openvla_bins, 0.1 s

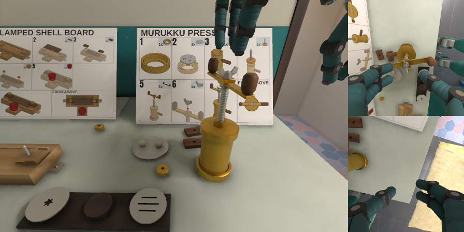R 281 -71 272, 0 88 48, 95 -15 27, 34, tips 0 -26 145, 12 25 147, -12 25 146. L 83 -108 228, 0 87 49, -5 49 -87, 45, tips 0 32 145, 12 -30 147, -12 -30 147. Base. Head 1 29. Camera 268, 0 -88 -48

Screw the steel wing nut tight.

128 128 128 128 128 128 68 128 128 128 128 128 128 128 128 128 127 125 122 128 128 128 91 128 128 128 128 128 128 128 128 128 128 128 128 128 128
